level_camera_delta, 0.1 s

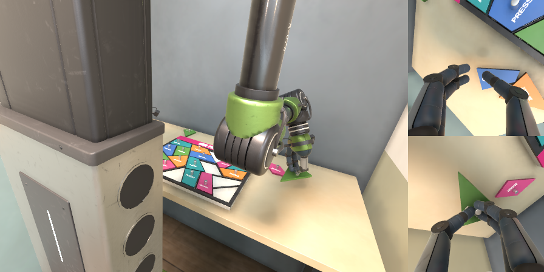R 356 360 609, 23 95 22, -20 -17 97, 0, tips 0 -9 145, 12 5 146, -12 9 147. L -246 378 875, 6 89 44, 2 44 -90, 22, tips 0 20 145, 12 -19 146, -12 -19 147. Base. Camera 1267, 3 40 92, 100 -8 0

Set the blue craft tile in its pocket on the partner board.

R470493588515499500500t500504499i500498499m500497499 L484501495500562532501t500501500i500500500m500500499 B500500500
